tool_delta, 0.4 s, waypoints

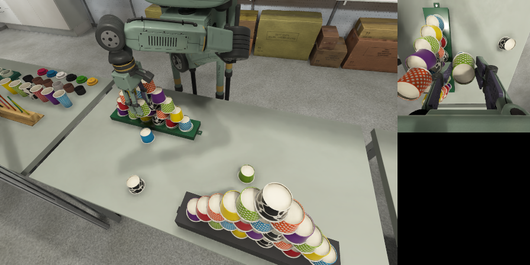R -237 455 499, 0 100 -1, -34 0 -94, 51. Base. Camera 1517, -5 78 62, 100 7 0

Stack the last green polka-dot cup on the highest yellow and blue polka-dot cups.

R424449473500500500499 B500500500
